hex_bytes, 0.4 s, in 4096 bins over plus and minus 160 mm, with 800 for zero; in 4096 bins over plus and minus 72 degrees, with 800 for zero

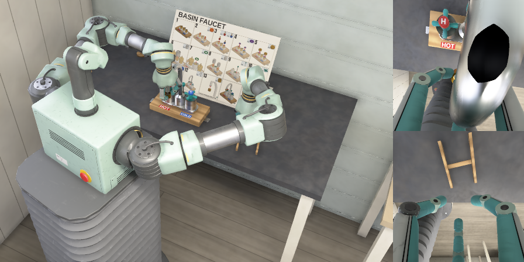R 228 1226 1251, 0 100 0, 56 0 -83, 50, tips 0 -32 146, 29 17 146, -29 17 146. L -74 1195 1402, 6 97 22, 97 -11 21, 21, tips 0 19 146, 16 -8 146, -15 -9 145. Base. Camera 2205, 2 71 71, 100 -3 0

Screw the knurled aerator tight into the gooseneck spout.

7FC7FB7FD800800800A5880080080080080080080080080080C7F18057B575CB1EF5A8008008008007F38017F1805800800800800
